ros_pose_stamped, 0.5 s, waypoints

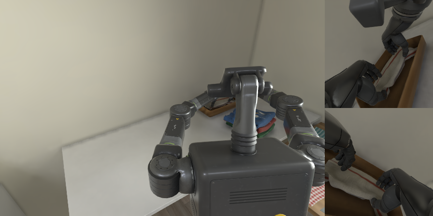R 839 -255 53, 26 7 -96, 94 23 27, 36, tips 15 21 124, 21 73 125, 4 72 125, -12 73 122, -28 74 109. L 783 -132 55, 34 -9 -94, -91 23 -35, 37, tips 15 -21 124, 21 -72 126, 4 -72 125, -12 -73 122, -28 -75 109. Base. Camera -280 227 675, 86 -2 -51, -5 -100 -5
right_pose: {position: {x: 0.8389, y: -0.2546, z: 0.0529}, orientation: {x: 0.610, y: 0.781, z: 0.107, w: 0.082}}
right_gripper: {position: 0.0359}
right_thumb: {thumb_x: 0.0151, thumb_y: 0.0214, thumb_z: 0.1242}
right_index: {index_x: 0.0211, index_y: 0.0726, index_z: 0.1250}
right_middle: {middle_x: 0.0040, middle_y: 0.0720, middle_z: 0.1251}
right_ring: {ring_x: -0.0122, ring_y: 0.0729, ring_z: 0.1218}
right_little: {little_x: -0.0278, little_y: 0.0743, little_z: 0.1088}
left_pose: {position: {x: 0.7832, y: -0.1324, z: 0.0553}, orientation: {x: -0.605, y: 0.776, z: -0.142, w: 0.111}}
left_gripper: {position: 0.0367}
left_thumb: {thumb_x: 0.0154, thumb_y: -0.0206, thumb_z: 0.1242}
left_index: {index_x: 0.0211, index_y: -0.0722, index_z: 0.1256}
left_middle: {middle_x: 0.0038, middle_y: -0.0724, middle_z: 0.1250}
left_ring: {ring_x: -0.0123, ring_y: -0.0730, ring_z: 0.1217}
left_little: {little_x: -0.0279, little_y: -0.0746, little_z: 0.1093}
base: {forward: 0.0000, left: 0.0000, turn_left: 0.000}

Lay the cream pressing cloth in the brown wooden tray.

right_pose: {position: {x: 0.8706, y: -0.2789, z: 0.1225}, orientation: {x: 0.605, y: 0.771, z: 0.157, w: 0.122}}
right_gripper: {position: 0.0362}
right_thumb: {thumb_x: 0.0152, thumb_y: 0.0208, thumb_z: 0.1242}
right_index: {index_x: 0.0211, index_y: 0.0724, index_z: 0.1249}
right_middle: {middle_x: 0.0040, middle_y: 0.0719, middle_z: 0.1251}
right_ring: {ring_x: -0.0122, ring_y: 0.0731, ring_z: 0.1219}
right_little: {little_x: -0.0280, little_y: 0.0741, little_z: 0.1091}
left_pose: {position: {x: 0.7853, y: -0.0965, z: 0.1236}, orientation: {x: -0.646, y: 0.747, z: -0.116, w: 0.101}}
left_thumb: {thumb_x: 0.0154, thumb_y: -0.0208, thumb_z: 0.1242}
left_index: {index_x: 0.0211, index_y: -0.0728, index_z: 0.1255}
left_middle: {middle_x: 0.0041, middle_y: -0.0728, middle_z: 0.1256}
left_ring: {ring_x: -0.0123, ring_y: -0.0731, ring_z: 0.1217}
left_little: {little_x: -0.0278, little_y: -0.0747, little_z: 0.1093}
base: {forward: 0.0000, left: -0.0001, turn_left: 0.000}
